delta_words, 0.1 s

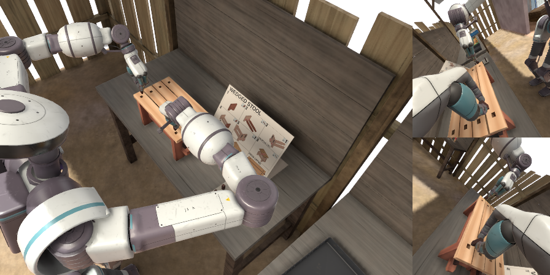R -144 1055 892, 17 97 16, -55 -5 83, 0, tips 21 44 152, 24 71 154, 9 56 79. L -321 1047 1120, 2 100 -2, -69 3 72, 0, tips 22 -44 153, 25 -70 155, 9 -56 79. Base. Camera 1323, 0 79 61, 100 0 0

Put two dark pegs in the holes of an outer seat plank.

R right 1t502514496i503486495m500499501 L left 6 down 7 away 7 tipaway 0 open 1t503484495i502516494m500500500 B500500500
